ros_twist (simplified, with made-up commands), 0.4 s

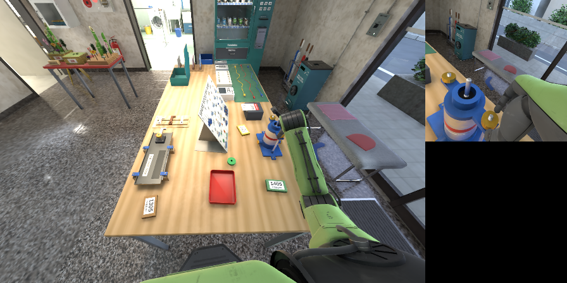R 559 -419 160, 28 5 -96, 28 -96 3, 19, tips 15 23 124, 15 71 125, 6 43 74, -10 40 66. Base. Head -8 48. Camera 128 -11 653, 66 -9 -74, -14 -99 0

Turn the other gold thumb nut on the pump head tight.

twist: {linear: {x: -0.007, y: -0.004, z: -0.001}, angular: {x: -0.13, y: 0.25, z: 0.28}}
gripper: {position: 0.019}
thumb: {thumb_x: 0.000, thumb_y: 0.000, thumb_z: 0.000}
index: {index_x: 0.000, index_y: 0.000, index_z: 0.000}
middle: {middle_x: 0.000, middle_y: 0.000, middle_z: 0.000}
ring: {ring_x: 0.000, ring_y: 0.000, ring_z: 0.000}
cmd_vel: {linear: {x: 0.000, y: 0.000}, angular: {z: 0.000}}
head: {pan: 0.00, tilt: 0.00}
